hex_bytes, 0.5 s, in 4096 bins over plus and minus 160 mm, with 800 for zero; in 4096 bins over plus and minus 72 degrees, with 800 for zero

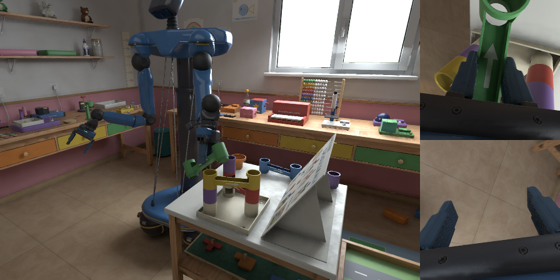R -789 489 1340, -51 79 -34, -83 -56 -5, 94. L -18 369 852, -10 92 -37, 55 36 75, 34. Base. Camera 543, 0 32 95, 100 0 0

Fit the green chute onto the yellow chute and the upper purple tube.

80080080080080080000069764368188185E345FFF800800800
